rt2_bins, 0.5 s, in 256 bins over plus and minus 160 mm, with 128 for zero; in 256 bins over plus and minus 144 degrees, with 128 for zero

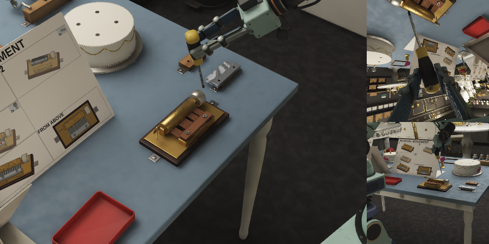R 605 -46 1054, 49 66 -58, -84 54 -9, 33. Base. Camera -134 626 1859, 52 -44 -73, -64 -77 1

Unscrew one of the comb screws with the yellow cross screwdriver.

0 109 112 105 138 129 126 252 128 128 128
